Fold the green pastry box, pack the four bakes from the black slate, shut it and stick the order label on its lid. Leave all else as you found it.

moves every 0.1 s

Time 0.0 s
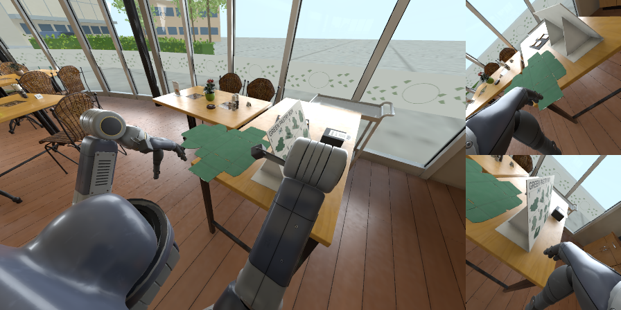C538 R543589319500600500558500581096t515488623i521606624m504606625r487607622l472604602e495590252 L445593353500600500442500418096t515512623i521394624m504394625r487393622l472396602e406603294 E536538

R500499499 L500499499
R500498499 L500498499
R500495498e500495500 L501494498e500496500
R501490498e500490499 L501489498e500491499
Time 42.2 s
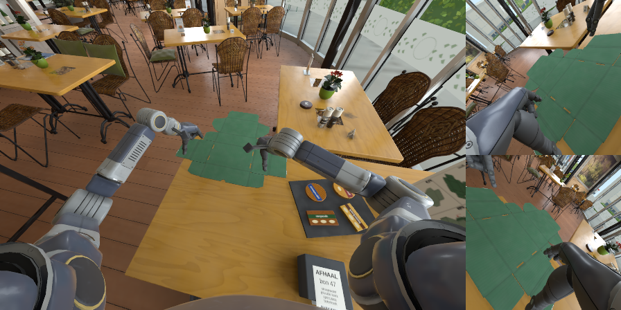C552 R531631352500600500489500599096t515488623i521606624m504606626r487607622l473602603e602594289 L455630370500600500445500417071t515512623i515396624m506456577r490460570l479461561e403602284 E497552

Rm500496500r500499500 Lr500499496l500500498
Ri498500500m500479496r500484501l500497501
Ri496500500m500452481r501454492l502472506 Lr500500498
Ri495500500m502446459r502438464l506444490
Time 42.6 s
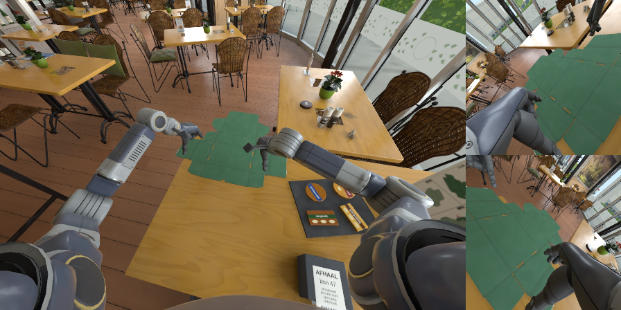C552 R531631352500600500489500599090t515488623i519606624m504580620r487585622l473593608e602594289 L455630370500600500445500417071t515512623i515396624m506456574r490460567l479461560e403602284 E497552

Rm502464456r503454447l506443461
Rr501482456l503469453
Rl501495469
Rm500499496r500500495l500501491
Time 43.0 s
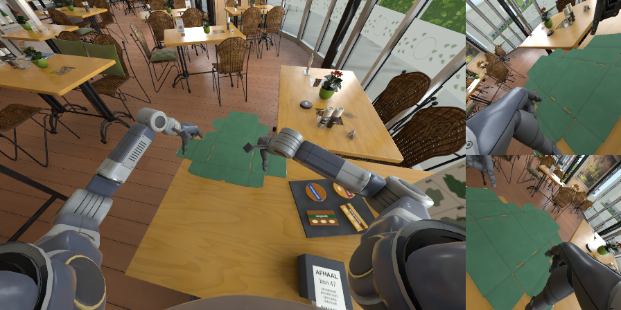C552 R531631352500600500489500599071t515488623i516604624m506544577r490540568l478538564e602594289 L455630370500600500445500417071t515512623i515396624m506456574r490460566l479461560e403602284 E497552

R500500499t500502501i500498501r501500498l500501496 L500500499t500498501i500502501
R500508499t500510501i500489501 L500508499t500489501i500510501
R500520499t500512501r500500499l501501498 L500520499t500488501i500510501
R500529499t500506502i500497501l501500499 L500530498t500490503i500508502m500500499r500500499
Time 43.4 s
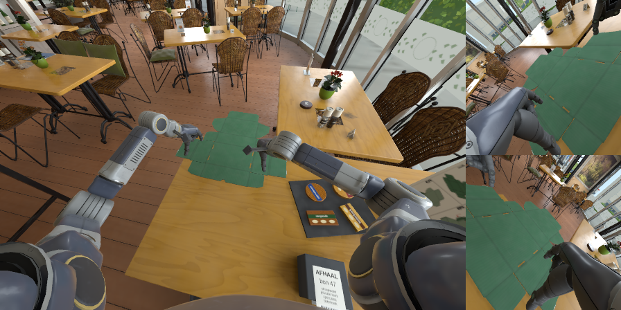C552 R531636352500600500489500599059t515495624i516594626m506543575r490540566l478539560e602596288 L455635370500600500445500417059t515505624i515406626m506456574r490460566l479461560e404604283 E497552

R501534498t500498501i499500500 L500535498t500502501i500499500m500501500
R501535498t500498500i500499500e496517487 L501536499t500503499i500500499m500500501
R501534499e495517488 L501535499m500500501
R500528499t500501499 L501529498t500500499
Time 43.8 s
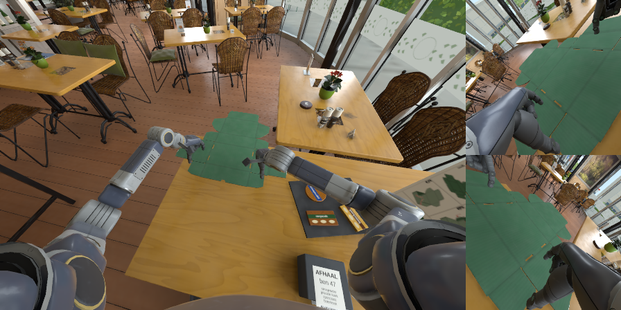C552 R531651352500600500489500599058t515496625i515594626m506543574r490540566l479539559e601602283 L455651370500600500445500417057t515503625i515407625m506457575r490460566l479461560e408610279 E497552

R500520499t500502499 L500521498t500497500
R500514499t500503499 L500515499t500487502i500513501m500500498r500500499l500500499
R500513498t500503501i500498500 L500513499t500499500i499500500m500500499r500500501l501500500
R500508499t500511501i500489500m500500497r500501498l500500498 L500508499t500500499i500497500r500500501
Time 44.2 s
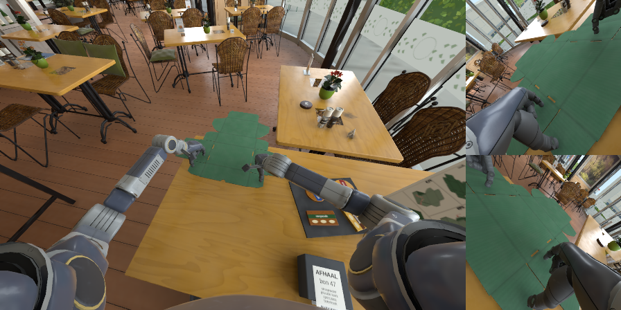C552 R531659352500600500489500599054t515499624i515593626m506543574r490540566l479539559e600605281 L456659370500600500445500417047t515496626i515413626m506456573r490460565l479461559e410612278 E497552

Rt500503500i500501500m501500500r500501500l500500501 Lm500500501l500500501
Rt500508500i500495501m500500499r500500499l500500499
Rt500508500i500493500m500500497r500500497l501500497
Rt500495500i500504499m500500501r500500501l500500501
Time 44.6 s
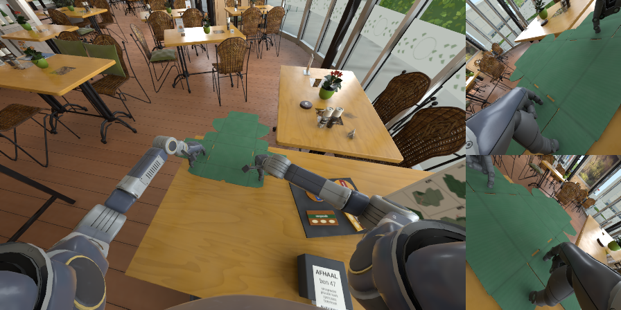C552 R531660352500600500489500599043t515508625i515588626m506543572r490540564l479539558e600605281 L456660370500600500445500417053t515499624i515407626m506456574r490460566l478461560e410613278 E497552

R500501498r500500502l500500502
Ri500509499r500500502l500500502 L500500499
R500501499t500494499i500502500r500500501 L500501499
R500501499
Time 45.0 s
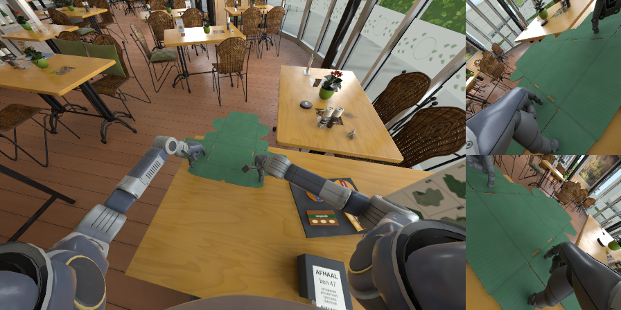C552 R531660352500600500489500599053t515501625i515595625m506543574r490540566l479539560e600605281 L456660370500600500445500417053t515499624i515407626m506456574r490460566l478461560e410613278 E497552

L500501497
R501501498500499500500t499500500i500498500 L500501494500499500500
R502501496500497500500t500501500 L500502490500497500500
R503501495500496500500t500502500 L500502486500497501500
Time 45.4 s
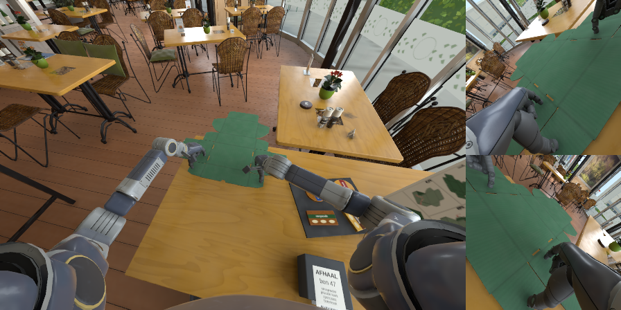C552 R531660351500600500487500599055t516499624i515594625m506543574r490540566l479539560e600605280 L456660368500600500447500415052t514499624i515406626m506456574r490460566l478461560e410614275 E497552

R503501494500496500500t499501500i500498500 L501502482500496501500t501502501
R504501493500495500500i500498500 L501502478500494500500i500501500
R504501491500493500500i500499500 L501502474500493499500
R504502491500493500500t498500500 L501502471500493500500t501503500
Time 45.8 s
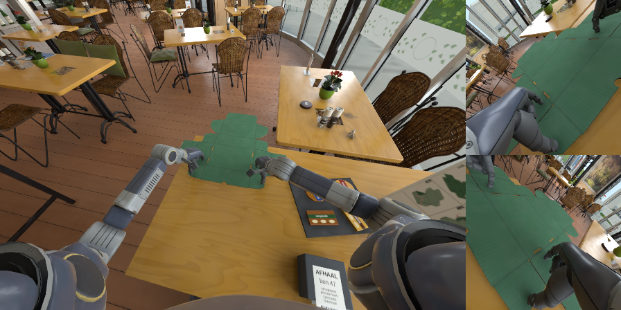C552 R532660349500600500479500598052t516501625i515593625m506543574r490540566l479539560e604603278 L456660359500600500454500411053t514500625i515407626m506456574r490460566l478461560e411620266 E497552

R504502491500493500500 L502502470500493500500t502495501i500506501m500500499r500500499l501500499
R504502491500492500500t498499500 L502502471500493500500t502487500i501513501m500500497r500500497l501500497
R504502491500492500500 L502502473500493500500t502479500i501520500
R504502493500494499500t497497499 L503502476499494500500m500500497r500500497l501500497
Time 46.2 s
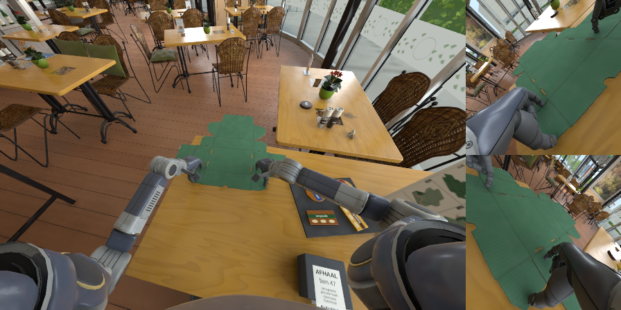C552 R534660345500600500468500595051t516502625i515593625m506543574r490540566l479539560e608599277 L456660348500600501463501407036t515488625i515417626m506456572r490460564l479461558e418627253 E497552

R503501494500495500500 L503502480499495500500t501495500i501507500m500500497r500500497l501500497
R502501495501495500500 L502503483499496500500t500516499i500486499m500500503r500500502l500500502
R501501495t500499500 L501502486499497500500t499519499i499481499r500499503l500500502
R500501496500498500500t502500500 L501502490i500482498
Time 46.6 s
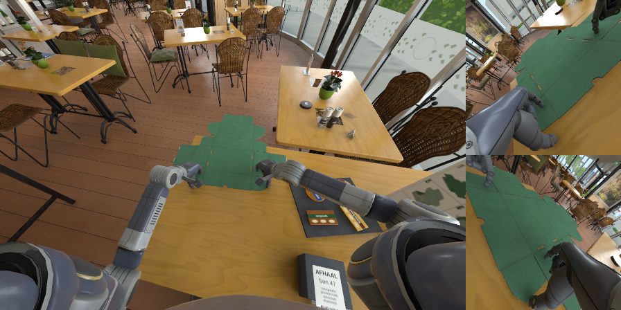C552 R534660344500600501463499593055t513499624i515595625m506543574r490540566l479539560e609597275 L457660341501600501470501405045t515494625i515411626m506457573r490460564l479461558e426631244 E497552

Ri501497501 L500501495499499501500i500488498r500500502l500500502
Rt501501500
Ri501496501 Li500502500
Li500506501
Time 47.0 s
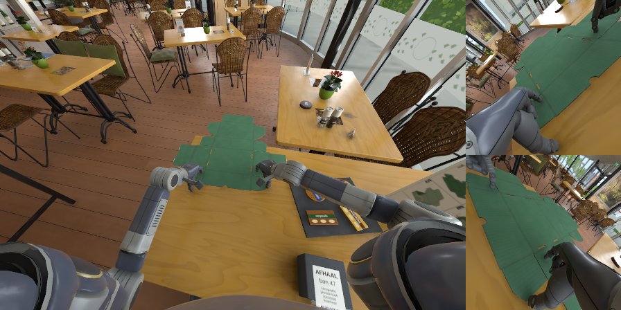C552 R535660343499600501462499592054t515500624i515595625m506543574r490540566l479539560e610597275 L457660339500600500471500404057t515500624i515400624m506456574r490460566l479461560e427631243 E497552

Li500507501
R500497498i501496501 L499494502500501500500i500505501
R500492499 L499487505500502500500i500504501
R498490505499505499500i500499500 L498489515500505500500
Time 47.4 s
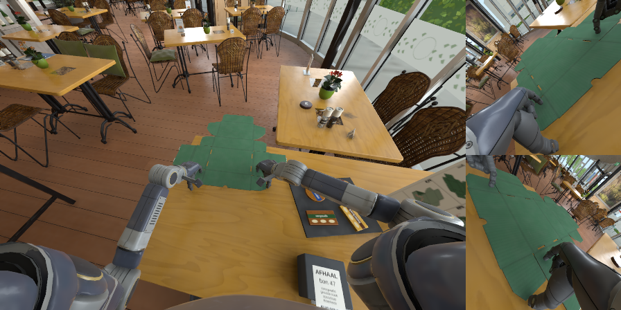C552 R535659343500600501462499592052t515500624i516591626m506543574r490540566l479539560e610596275 L457658341499600500469500405053t515500624i515407625m506456574r490460566l479461560e423630246 E497552

R494492509499511499500i499502499 L497496526500508499500i500500501
R493497510499512500500 L496499533500509499500i500499500
R495502508500510500500i500502500 L496499533500509500500
R498506505500506499500 L498502525500507500500
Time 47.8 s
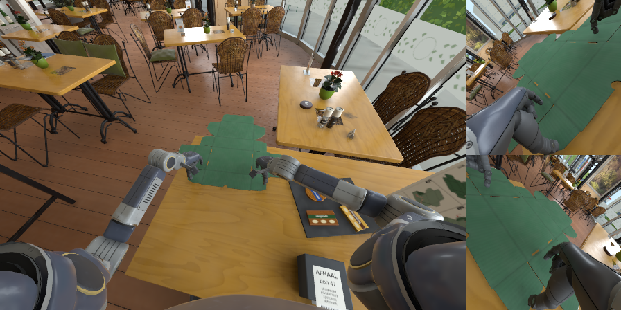C552 R533657347500600499477501597053t515500624i515593625m506543574r490540566l479539560e606600279 L456657354500600499457499410053t515500624i515407626m506456574r490460566l479461560e413622262 E497552

R499508501 L499506516501505499500
R500508499 L499510507
R500507499501500500500 L499512501
R500507499e497506497 L500509499e499500500
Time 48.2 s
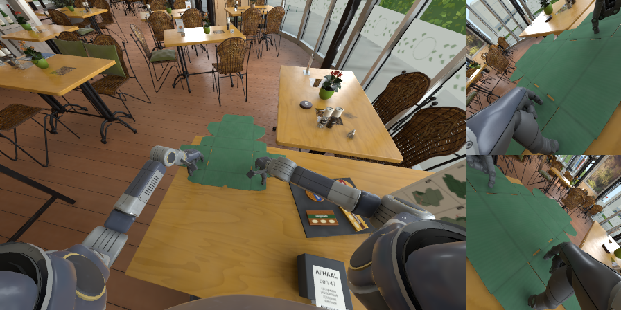C552 R532660348500600500479500598053t515500624i515593626m506543574r490540566l479539560e604601279 L455660359500600500453500412054t515500624i515407625m506456574r490460566l479461560e412621266 E497552

hold
hold
R501506499t501500501 L500506498
R501506498 L500506496500499500500t501499501
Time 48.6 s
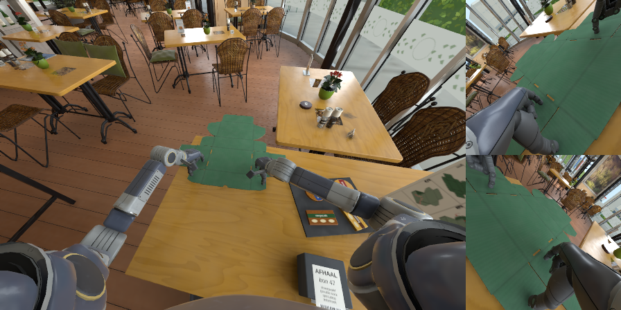C551 R532660349500600501479499598054t515500624i515593626m506543574r490540566l479539560e604602280 L455660360501600500453501412054t514501624i515407625m506456574r490460566l479461560e411620267 E497552

R501506497498498499500 L500507491499498500500t501498501
R502506496499497500500i500500499 L500507487500497500500
R503506494499496500500 L501508483500496500500t503502500
R503506492499495499500i501499500 L502508479500495500500t505505500
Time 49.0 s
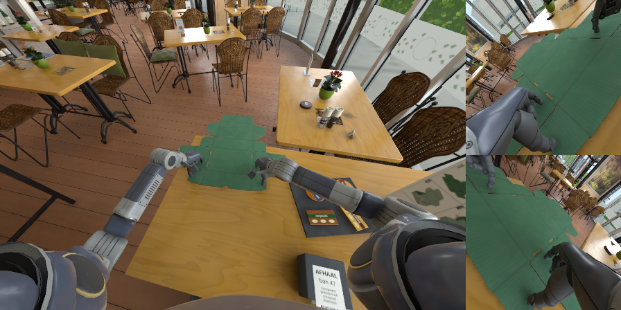C551 R533660347500600499475501597053t517501625i515594625m506543574r490540566l479539560e605601279 L455660355500600500457499410049t511496625i515406625m506456574r490460566l479461560e413622263 E497552

R504506492500494499500 L502508476500495500500t506505500
R504506492500494500500t498498500 L502508475500494499500t506505500
R504506492500494500500t497498499 L502508476500494499500t507505499
R504506493500494499500i501497501 L503508477500494499500i500502500
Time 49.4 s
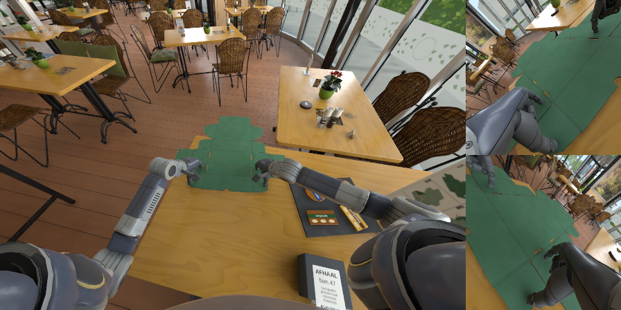C551 R533660345500600499467501594052t517502625i515595625m506543574r490540566l479539560e608598278 L456660346500600500464500407053t513498624i515405625m506456574r490460566l479461560e419628253 E497552

R503506494500495499500t496497499 L503508480500495500500i501503500
R503506494500496500500t496496499i501495501 L503506484500496500500t502502500
R503506495500496500500t496497500 L503504488499497500500t498499500i503510502e515505486
R503506496 L502504491t497498500i502510502e510503491
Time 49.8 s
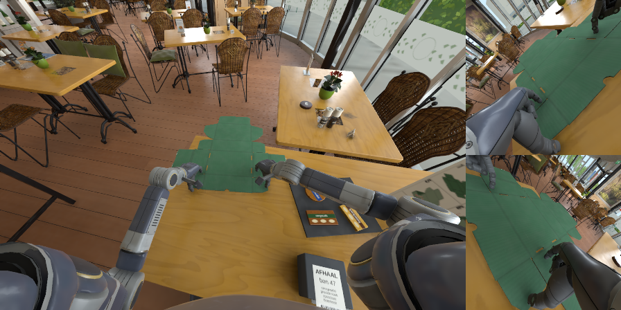C551 R534660344500600500462500592053t516501624i515595625m506543574r490540566l479539560e610595277 L457661340501600501470502404057t517501624i515402624m506456574r490460566l479461560e428631243 E497552

Ri501494501 L501505494t498498500i502510502e505501496
Rt496497499 L500505496t498500501i501510502e501500499
Rt496497499i500494501 Lt499500501i501511502
Rt496497499 Li501511502
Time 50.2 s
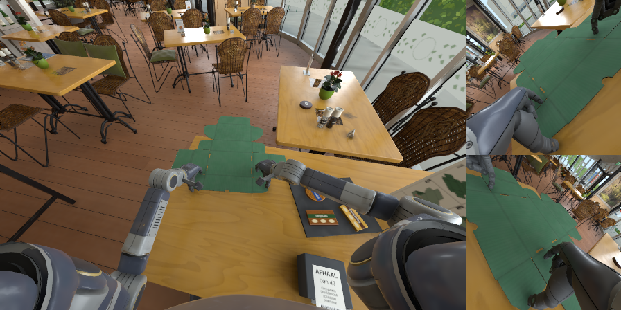C551 R534660344500600500461500592055t514499624i515594625m506543574r490540566l479539560e610595277 L457661339501600502471502404054t515499625i515404625m506456574r490460566l479461560e429632242 E497552

R501506497499499499500 L500504497t499501500i501511502
L499495497
L498486499498499501500t500501500i502511502
Rt499500500i501494500 L493483511498498501500i501502500
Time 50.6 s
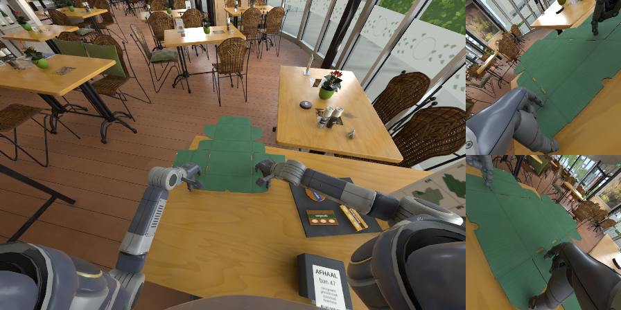C551 R534660343500600501460499592056t513498624i515594625m506543574r490540566l479539560e610595277 L457658339500600500471500404049t514499625i516414627m506456574r490460566l479461560e427631244 E497552

Rt500501500i501493500 L487486523496497501500i499494499
Rt501501500 L480492536495495501500i499493499
R502505498i501493501 L476497545495493501500i499494499
R502505497t502502501 L474498548495493501500e479471550
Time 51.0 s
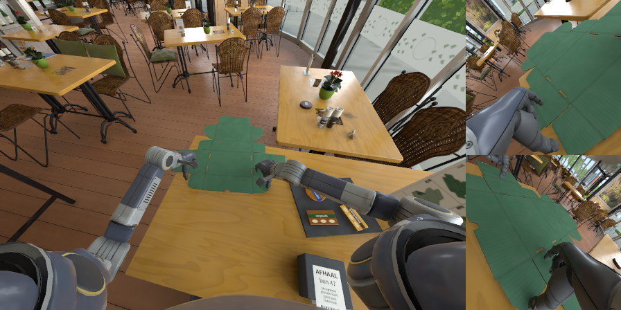C552 R534660343500600500460500592056t513498624i515594625m506543574r490540566l479539560e610595277 L449654354499600493479493403053t515500625i515408626m506456574r490460566l479461560e414622263 E497552

Rt502503501 L474498548495493501500
L473498548495493501500
R501505497t502503501i500493502 L475499544495494501500
Rt502504501 L480501534496494501500
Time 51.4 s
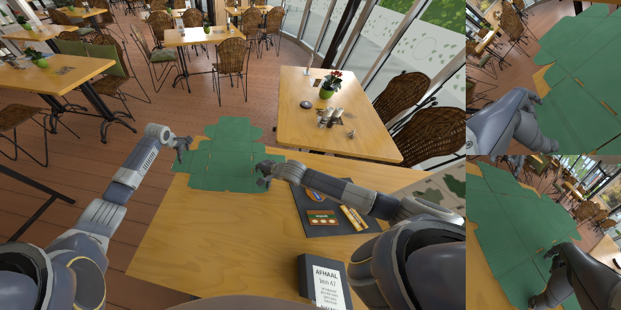C552 R534660343500600500460500592055t514498624i515594625m506543574r490540566l479539560e610595276 L438653374499599483488483402054t515500625i515407626m506456574r490460566l479461560e411609284 E497552

L485504524497495501500
Rt502504500 L490510514
L495514506
L498516501
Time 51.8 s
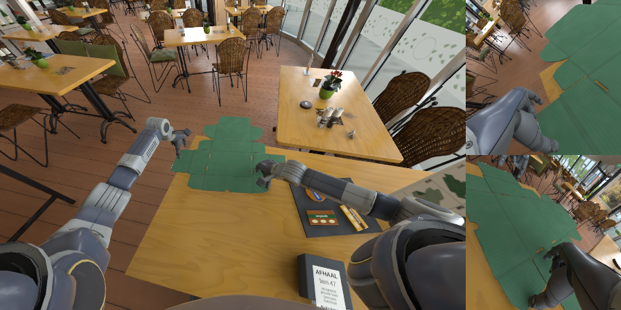C552 R534660343500600501460499592054t514500624i515594626m506543574r490540566l479539560e610595276 L433657382499598480493480402054t515500625i515407626m506456574r490460566l479461560e413604291 E497552

Rt502504500 L499515499
R501505498i500493500 L500509499
Ri501493500
Rt502503501i501493500
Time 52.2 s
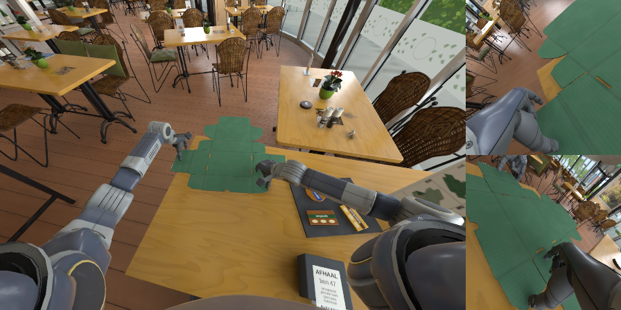C552 R534660343500600500460500592053t515500624i515593625m506543574r490540566l479539560e610595276 L433661382499598481493481402054t515500625i515407626m506456574r490460566l479461560e414605290 E497552

hold
L499500498
L499500495
L500499493
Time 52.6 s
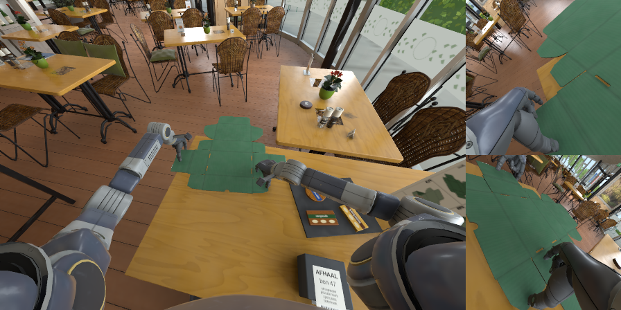C552 R534660343500600500460500592053t515501625i515593625m506543574r490540566l479539560e610595276 L433661381499598481493481402054t515500625i515407626m506456574r490460566l479461560e414606289 E497552

R502505496 L500499492500499500500
R502505496499499499500 L499500492e495502494
R502505496499497499500 L498500490500498500500e494503492
R503505495499497500500 L498499487500497500500i500501500
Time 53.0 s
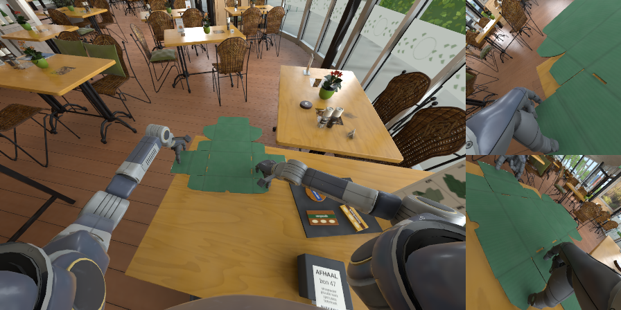C552 R535660343500600500458500591051t516502625i515592625m506543574r490540566l479539560e611594276 L432661377499598481495481402054t515500625i515406625m506456574r490460566l479461560e412608286 E497552

R503505495499497500500i500495501 L498499484500496500500
R503505495499496499500t500501500 L498500482500496500500i500502500
R504505495499496499500t501500500i500496501 L498500483500497500500
R504505495499497500500t500499500 L498500484499497500500
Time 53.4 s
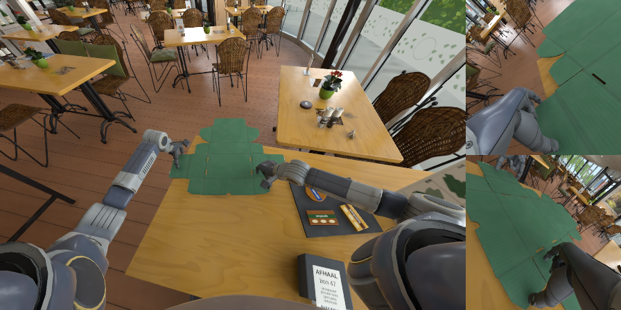C552 R536660341500600500453500588050t516503625i515592626m506543574r490540566l479539560e613591276 L431661370500598481501481402054t515500625i515406625m506456574r490460566l479461560e410612279 E497552

R503505495499497499500t500498500i500496501 L498500486499497500500i500502500
R503505496499497499500i500497500 L499500488500497500500
Rt500497500 L500500491
R502505497499499499500 L499499494500499500500
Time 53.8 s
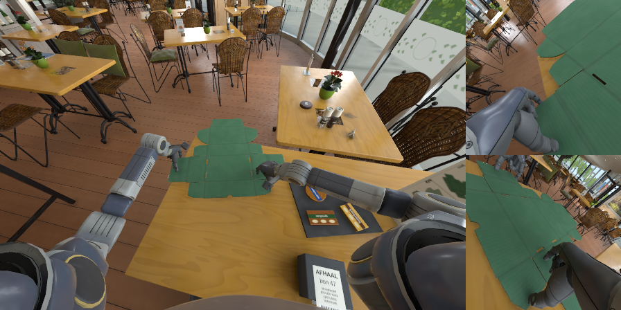C552 R536660341500600500450500586051t515502625i515592626m506543574r490540566l479539560e614589277 L431661365501598481504481402053t515500625i515407625m506456574r490460566l479461560e410615275 E497552

R502505497t500497499i500498500
L501499499i500501501
R502503497 L501494500
R502501498i501498501 L500488501
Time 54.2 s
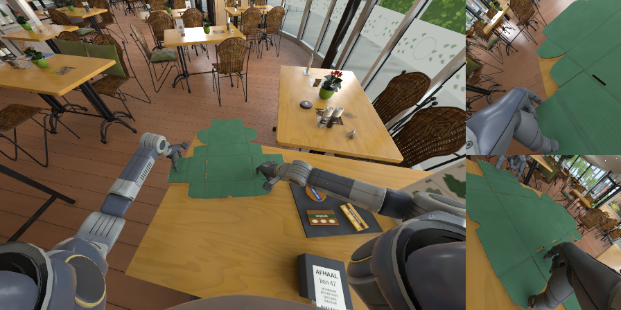C552 R536660340500600500449500586054t515499624i515593625m506543574r490540566l479539560e614589276 L431659365501598481505481402053t515500625i515407626m506456574r490460566l479461560e410615274 E497552

R501497498t500501500 L501484501
R501493498t500504500i500494498e500498501 L503483499500501500500t500498500i500502500
R500491499t500509495i499490487 L507486492503506500500t501494497i500508490
R500490499t501513487i500489482 L512493483507512499500t500491490i500509488e497509479
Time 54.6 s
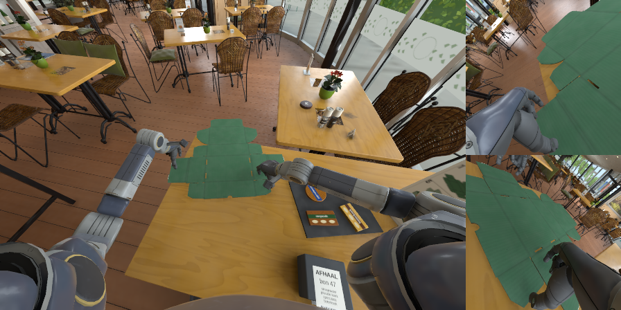C552 R536657340501600499449501586041t515507621i515582618m506543574r490540566l479539560e614588276 L433653363500599484498484401044t515495623i515415621m506456574r490460566l479461560e409615274 E497552

R500490499t501512484i501491486 L516499475509516499500t500490485i501510483
R502491499t501509488i501498494 L518502471509517499500t500491485i501508489
R505493501501497501500t500504494i501498499 L518503472507516499500t501495491i501503494
R509496502503494502500t499499500i500498499 L516503474506516498500t500499498i500499500
